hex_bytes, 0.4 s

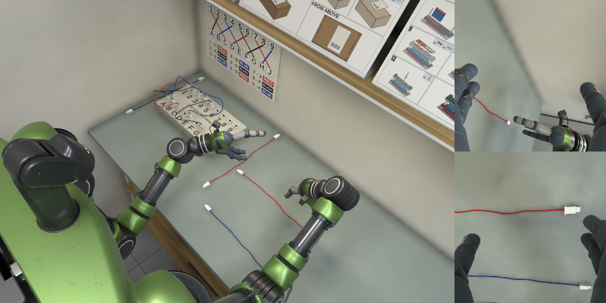R 240 1116 711, -7 99 13, 65 14 -75, 123, tips 0 -71 146, 12 69 147, -12 69 147. L 78 1018 904, 90 37 23, 41 -90 -12, 122, tips 0 70 145, 12 -69 147, -12 -69 147. Base. Camera 1218, 0 76 65, 100 0 0

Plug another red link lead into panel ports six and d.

80381A8B98008008000878008008008008008008008008007435F7997B3054EB85092800800800800800800800800800800800800
